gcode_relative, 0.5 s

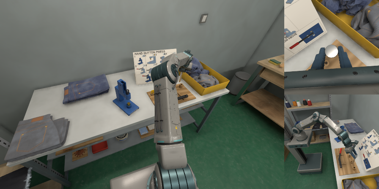R 717 -452 208, 48 -39 -79, -62 -78 0, 29. Base. Head -18 43. Camera 3 124 746, 69 -22 -69, -31 -95 0

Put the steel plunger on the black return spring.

G91 G1 X-25.7 Y112.3 Z33.4 A0.0 B-0.4 C8.3 S15.4
